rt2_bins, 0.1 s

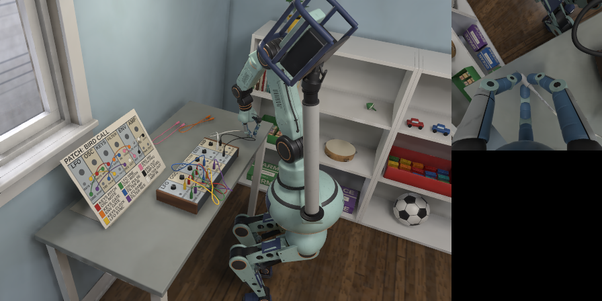R 148 -297 809, -26 -6 -96, 94 23 -26, 12, tips 0 -19 148, 11 3 146, -12 3 147. Base. Camera 155 1247 1787, 6 -81 -58, -99 -12 7

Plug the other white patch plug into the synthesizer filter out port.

0 128 129 128 128 128 128 255 128 128 128 128 128 128 128 128 128 128 128 128
